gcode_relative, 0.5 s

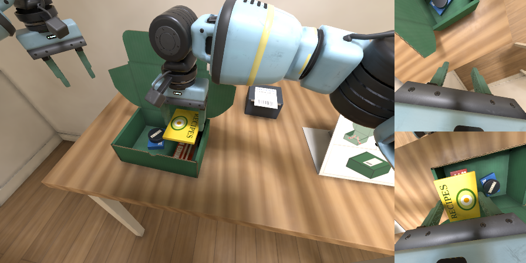R 509 38 991, 0 -1 -100, 22 97 -1, 79. L 606 323 1064, 3 -4 -100, -61 79 -5, 53. Base. Head 1 47. Camera 198 1 1297, 68 1 -74, 1 -100 0

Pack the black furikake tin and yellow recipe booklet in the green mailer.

T1 G91 G1 X4.3 Y10.4 Z-2.1 A0.0 B0.0 C0.0 S75.5
T2 G91 G1 X30.1 Y-42.5 Z36.6 A-1.8 B5.3 C29.1 S40.4
